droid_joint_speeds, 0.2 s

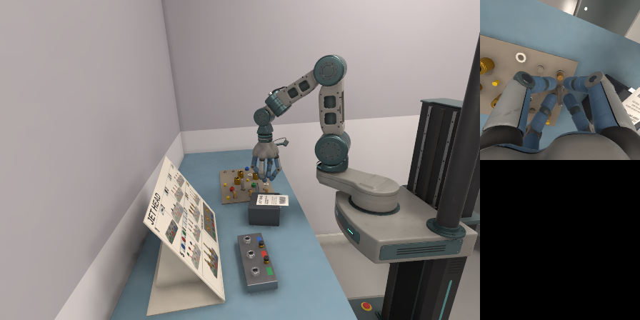R joints 54 -25 -3 134 0 49 -93, 385 -264 95, 0 0 -100, 45 89 0, 24, tips 0 -21 157, 21 0 157, 0 22 158, -21 0 157. Torso joints 593. Base. Camera 521 764 568, -2 -94 -35, -100 5 -6

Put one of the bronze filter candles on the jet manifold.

[-0.01, 0.01, 0.32, 0.16, 0.00, -0.48, -0.01, 0.85, 0.000, 0.000, 0.000, 0.000, 0.000, 0.000, 0.000, 0.000, 0.000, 0.000, 0.000, 0.000, 0.000, 0.000, 0.000, 0.00]
